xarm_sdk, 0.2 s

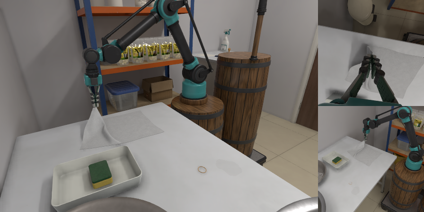R 877 -58 111, 7 0 -100, -100 4 -7, 2. Camera 1024 942 498, -44 -81 -40, -87 49 -3
arm.set_servo_cartesian([877.4, -58.0, 110.7, -176.1, 0.3, -92.3])
arm.set_gripper_position(17)

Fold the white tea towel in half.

arm.set_servo_cartesian([828.7, -57.9, 125.2, -171.6, -0.2, -91.8])
arm.set_gripper_position(38)
